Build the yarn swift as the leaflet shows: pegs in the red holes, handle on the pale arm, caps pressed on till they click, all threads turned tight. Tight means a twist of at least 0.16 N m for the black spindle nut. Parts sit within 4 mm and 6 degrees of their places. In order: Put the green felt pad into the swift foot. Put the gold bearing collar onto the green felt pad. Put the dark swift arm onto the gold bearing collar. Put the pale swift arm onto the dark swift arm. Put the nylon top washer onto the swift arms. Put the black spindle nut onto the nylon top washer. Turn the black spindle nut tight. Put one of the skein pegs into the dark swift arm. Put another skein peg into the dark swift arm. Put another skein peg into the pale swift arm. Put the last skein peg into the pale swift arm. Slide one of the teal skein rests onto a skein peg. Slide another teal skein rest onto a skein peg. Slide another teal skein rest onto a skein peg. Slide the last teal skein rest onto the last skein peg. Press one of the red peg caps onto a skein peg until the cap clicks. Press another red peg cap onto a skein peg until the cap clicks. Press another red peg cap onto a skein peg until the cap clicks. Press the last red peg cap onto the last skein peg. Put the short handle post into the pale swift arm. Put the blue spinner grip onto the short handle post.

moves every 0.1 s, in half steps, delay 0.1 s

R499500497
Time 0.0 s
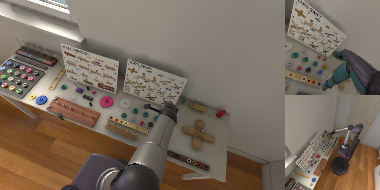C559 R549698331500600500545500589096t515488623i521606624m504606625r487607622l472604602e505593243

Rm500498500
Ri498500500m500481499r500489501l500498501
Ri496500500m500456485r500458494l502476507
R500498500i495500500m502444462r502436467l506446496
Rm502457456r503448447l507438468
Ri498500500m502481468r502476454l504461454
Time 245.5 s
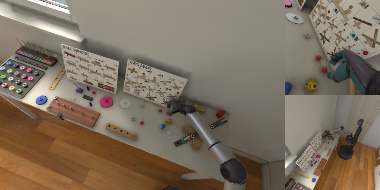C559 R575752364500600500469500595030t515524625i524569625m506569625r490540566l479539559e612671259

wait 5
R502498497
hold
hold
hold
R504510498
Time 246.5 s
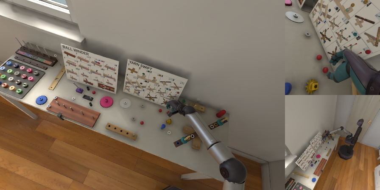C559 R575753364500600500469500595030t515524625i524569625m506569625r490540566l479539559e612671259

R504522498
R504536498
R503542499
R503538499
R501532498
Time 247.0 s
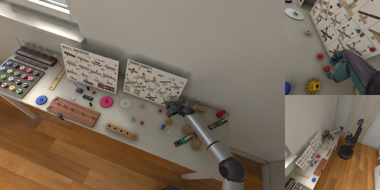C559 R576758364500600500469500595030t515524625i524569625m506569625r490540566l479539559e612673260

hold
hold
R501502498
R501504498
R501508498
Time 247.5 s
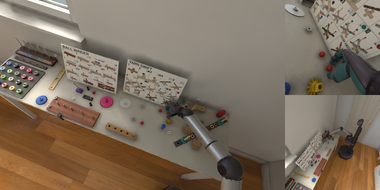C559 R576762365500600500469500595030t515524625i524569625m506569625r490540566l479539559e611675261

R501510498
R501508498
hold
hold
Rt500506500i500496500m500495500
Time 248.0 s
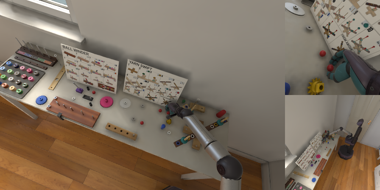C559 R576764365500600500469500595030t515524625i524569625m506569625r490540566l479539559e611676262

hold
Rt500506500i500495500m500495500
Rt500501500i500499500m500499500
Rt501506498i500498499m500497499r500500499
Rt501511497i499496499m500495498r500500497l500500497
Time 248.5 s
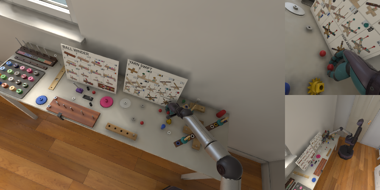C559 R576764365500600500469500595021t515529625i524565625m506565626r490540566l479539559e611676262

Rt501515495i499494498m500494497
Rt501513496i499493498r500500497
Ri499492498m499494498r500500497l501501498
Rl501501498
Rr500500497l501501498
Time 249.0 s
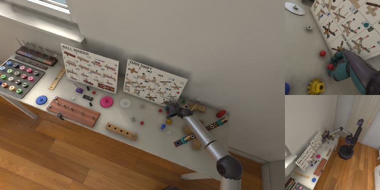C559 R576764365500600500469500595018t515532624i524565625m506564624r490540562l479540556e611676262

Rr500500497l500500498
hold
Rr500501497l500500498
R502488497
R502476497
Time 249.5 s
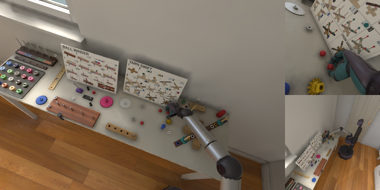C559 R576764365500600500469500595017t515532624i524565625m506563625r490540559l479540553e611676262

R501454498r500501499l500501499
R501432498
R501404498
R501380498r500501499
R499362497
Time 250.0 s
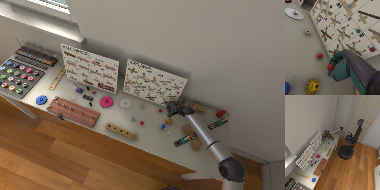C559 R576755365500600500469500595017t515532624i524565625m506563625r490541557l478541551e612672260

R499356497
R502352497r499501499
R508354495
R529360489
R554374483498502499500
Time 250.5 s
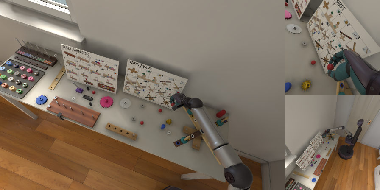C559 R576728365500600500469500595017t515532624i524565625m506563625r490542556l478542551e612665254

R587402475498504499500
R612432468500506500500
R630462465500508500500
R638482463500508500500
R641492462500508500500
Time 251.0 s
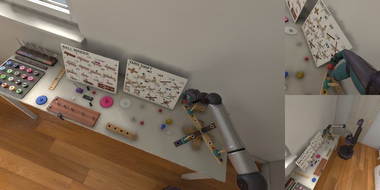C559 R592709360500600500472500596017t515532624i524565625m506563625r490542556l478542551e620657247

R642496461500508500500
R642496461500508500500
R642496461500508500500
R642496461500508500500
R642498461498508499500
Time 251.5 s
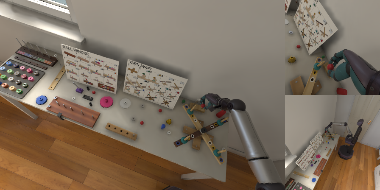C559 R620708353500600500477500597017t515532624i524565625m506563625r490542556l478542551e631651238

R642498461500508500500
R642498461500508500500
R641500462500508500500
R632502464500508500500t500512497i498492498r500501500
R609510469
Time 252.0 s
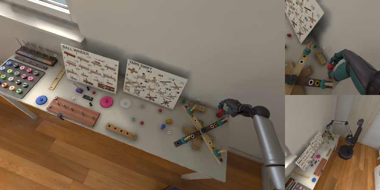C559 R648708346500600500483500598017t515532624i524565625m506563625r490542556l478542551e641650232

R580514478500504500500
R549512485
hold
hold
Rt501511497m501496499
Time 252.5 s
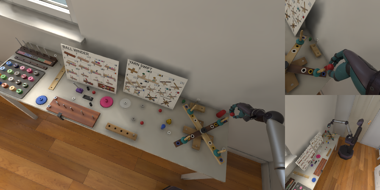C559 R664710342500600500485500599018t514531624i523565625m505563625r490543556l478542551e647651230

Ri499493498
Rt501510497
R499500497
R494510494
R488522493
